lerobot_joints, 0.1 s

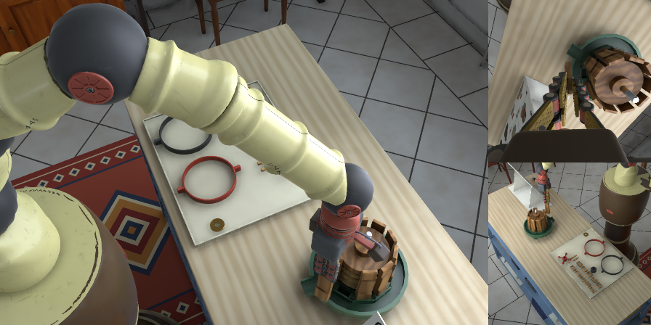R joints 39 24 27 88 -1 41 -143, 487 -387 221, -1 0 -100, 97 25 -1, 8. Torso joints 382. Base. Camera 126 -645 1163, 34 48 -81, 78 -62 -5
{"j1.pos": 39.4, "j2.pos": 24.2, "j3.pos": 26.7, "j4.pos": 88.0, "j5.pos": -1.0, "j6.pos": 41.4, "j7.pos": -143.3, "grip.pos": 6, "t1.pos": 381.5, "forward.pos": 0.0, "left.pos": 0.0, "turn_left.pos": 0.0}

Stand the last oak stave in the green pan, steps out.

{"j1.pos": 38.1, "j2.pos": 28.6, "j3.pos": 25.0, "j4.pos": 82.6, "j5.pos": -1.0, "j6.pos": 43.6, "j7.pos": -143.1, "grip.pos": 0, "t1.pos": 381.5, "forward.pos": 0.2, "left.pos": 0.1, "turn_left.pos": 0.0}
